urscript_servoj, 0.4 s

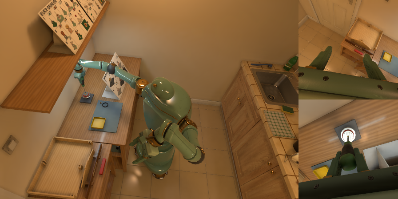R joints 103 82 -78 50 -144 126 -22, 371 -727 1024, 1 -1 -100, -83 -56 0, 29. L joints 138 37 -67 70 -127 126 -30, 532 228 1416, 59 -31 -74, -47 -88 0, 76. Torso joints 288. Camera 738 479 2195, -46 -44 -77, -75 66 7
servoj([1.7935, 1.4327, -1.3626, 0.8640, -2.5190, 2.2056, -0.3859]) # right
rq_move(189) # right
servoj([2.4052, 0.6491, -1.1759, 1.2252, -2.2122, 2.1987, -0.5306]) # left
rq_move(78) # left
set_torso([0.288])

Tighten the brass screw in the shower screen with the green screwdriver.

servoj([1.7943, 1.4303, -1.3744, 0.8555, -2.5061, 2.1958, 0.5872]) # right
rq_move(255) # right
servoj([2.4073, 0.6466, -1.1763, 1.2239, -2.2128, 2.1997, -0.5301]) # left
